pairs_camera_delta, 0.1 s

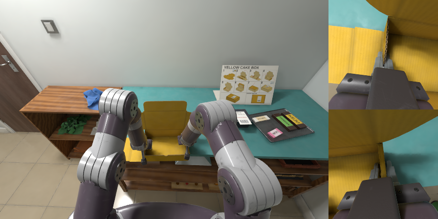R 131 188 839, 10 27 96, 99 -15 -6, 20. L -111 215 824, 0 31 95, 100 2 -1, 7. Base. Camera 1543, 0 -72 -69

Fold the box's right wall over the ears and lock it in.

R: position x=-1 y=+7 z=+6 rotation rx=+0.4 ry=+0.9 rz=-0.6 grip=-3 | L: position x=+0 y=+5 z=+5 rotation rx=+0.0 ry=-0.1 rz=+0.2 grip=-7 | base forward=+0 left=+0 turn_left=+0.0
